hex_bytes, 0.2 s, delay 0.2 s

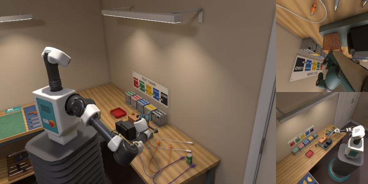R 30 783 1348, 40 -28 87, -31 86 41, 13, tips 17 27 107, 18 67 108, 6 43 74, -10 40 66, -21 39 60. Base. Camera 997, -3 41 91, 100 6 0

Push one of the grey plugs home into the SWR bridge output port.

8748157AB85993D92DDD9800800800800800800800800800800800800800800800800800800
